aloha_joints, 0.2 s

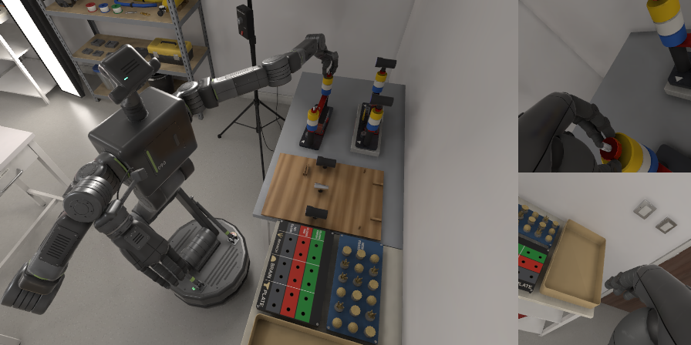R joints 98 64 -48 115 -95 109 -134, 381 -306 450, 0 0 -100, 100 0 0, 96, tips 15 -12 123, 21 106 124, 4 106 125, -13 107 122, -28 104 102. L joints 105 39 100 55 -96 -48 -25, 303 838 228, 0 -1 -100, -30 -96 1, 22, tips 15 -28 124, 24 -67 125, 6 -64 125, -9 -40 62, -21 -39 57. Torso joints 380. Base. Camera 742 -407 1126, -36 50 -79, 84 53 -5
[1.839, 0.678, 1.737, 0.962, -1.671, -0.831, -0.443, 0.23, 0.015, -0.028, 0.124, 0.024, -0.067, 0.125, 0.006, -0.064, 0.125, -0.009, -0.040, 0.062, -0.021, -0.039, 0.057, 1.714, 1.118, -0.833, 2.009, -1.660, 1.909, -2.347, 1.00, 0.015, -0.012, 0.123, 0.021, 0.106, 0.124, 0.004, 0.106, 0.125, -0.013, 0.107, 0.122, -0.028, 0.104, 0.102, 0.380, 0.000, 0.000, 0.000]

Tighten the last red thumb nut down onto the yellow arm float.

[1.685, 0.632, 1.609, 0.897, -1.785, -0.911, 0.125, 0.26, 0.017, -0.027, 0.124, 0.024, -0.068, 0.125, 0.006, -0.065, 0.125, -0.009, -0.040, 0.062, -0.021, -0.039, 0.056, 1.714, 1.118, -0.833, 2.009, -1.659, 1.909, -2.347, 1.00, 0.015, -0.012, 0.123, 0.021, 0.106, 0.124, 0.004, 0.106, 0.125, -0.013, 0.107, 0.122, -0.028, 0.104, 0.102, 0.380, 0.000, 0.000, 0.000]
